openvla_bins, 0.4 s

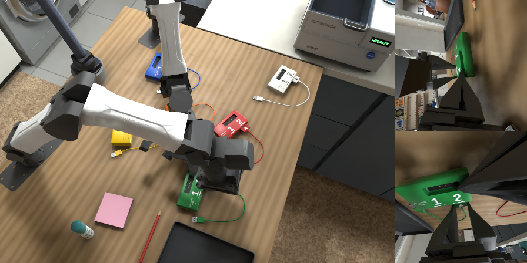R 35 139 816, 30 53 79, 28 -84 46, 25. L -13 107 822, 43 90 -6, -19 15 97, 0. Camera 1680, 2 -48 -88

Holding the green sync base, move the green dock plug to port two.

128 126 125 129 130 129 68 128 128 128 128 128 128 0
